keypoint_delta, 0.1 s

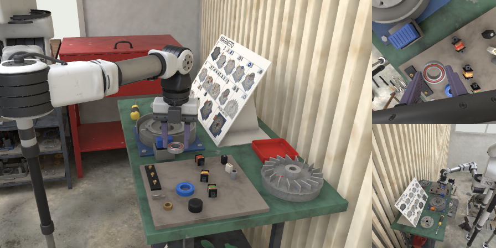R -18 442 815, 0 100 0, 100 0 -7, 44. Base. Camera 519, 1 43 90, 100 -2 0

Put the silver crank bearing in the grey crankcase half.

R493472545509499499489499501 B500500500
